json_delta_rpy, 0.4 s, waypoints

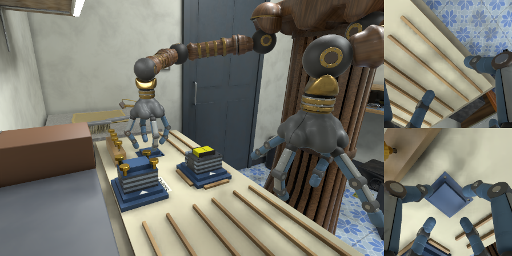R 744 -112 68, -1 0 -100, -100 -5 1, 82, tips 0 -51 179, 50 0 179, 0 50 179, -50 0 179. L 531 409 115, 0 0 -100, -100 -6 0, 88, tips 0 54 179, 146 0 158, 0 -54 179, -146 0 157. Camera 951 688 391, -42 -85 -31, -90 44 2

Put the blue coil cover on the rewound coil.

{"right": {"position": {"x": 0.2, "y": -0.6, "z": -2.5}, "thumb": {"thumb_x": 0.0, "thumb_y": -0.2, "thumb_z": -0.3}, "index": {"index_x": 0.5, "index_y": 0.0, "index_z": 0.1}, "middle": {"middle_x": 0.0, "middle_y": 0.3, "middle_z": 0.1}, "ring": {"ring_x": -0.4, "ring_y": 0.0, "ring_z": 0.2}}, "left": {"position": {"x": 0.0, "y": 0.2, "z": -0.1}, "thumb": {"thumb_x": 0.0, "thumb_y": 0.7, "thumb_z": -0.1}, "index": {"index_x": 0.6, "index_y": 0.0, "index_z": -0.4}, "middle": {"middle_x": 0.0, "middle_y": 0.3, "middle_z": 0.2}, "ring": {"ring_x": 0.2, "ring_y": 0.0, "ring_z": 0.7}}}
